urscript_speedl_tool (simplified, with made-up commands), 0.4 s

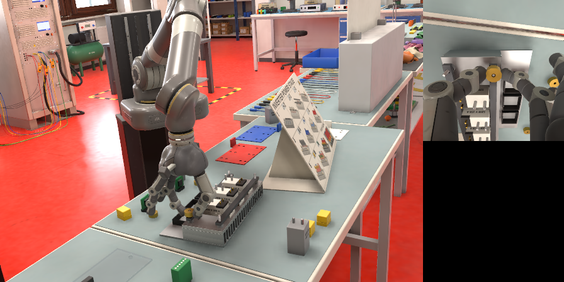R -99 526 996, 0 100 0, -88 0 47, 20, tips 0 -22 175, 30 94 176, 0 21 177, -30 108 170. Base. Camera 606, -3 34 94, 100 8 0

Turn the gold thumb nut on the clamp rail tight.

speedl(in_tool([0.000, 0.000, 0.000, 0.00, 0.00, 0.00]), a=5)
rq_move(208)
set_thumb([0.000, -0.020, 0.005])
set_index([0.000, 0.010, -0.005])
set_middle([0.000, 0.030, 0.008])
set_ring([0.000, 0.003, -0.002])
set_base([0.000, 0.000, 0.000])
